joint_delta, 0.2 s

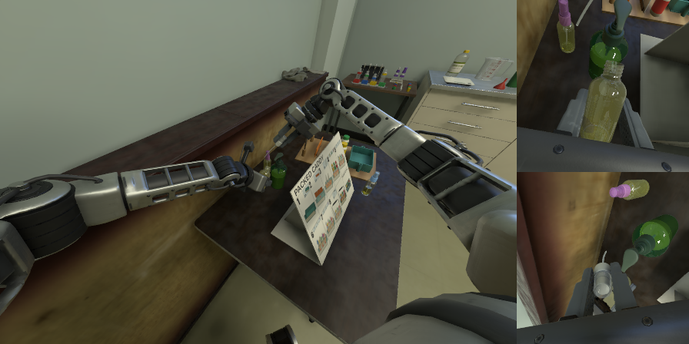R joints 64 46 -47 67 -83 81 -146, 581 -265 216, 24 60 -76, -28 -71 -64, 21. L joints 77 1 -101 71 -120 31 30, 520 -183 113, 38 -62 -68, -84 -55 2, 38. Torso joints 397. Base. Head -19 41. Camera 120 -27 527, 71 -25 -66, -33 -95 0

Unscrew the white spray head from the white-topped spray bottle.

R494499500497500495494479 L495483498469517492479462 B500500500
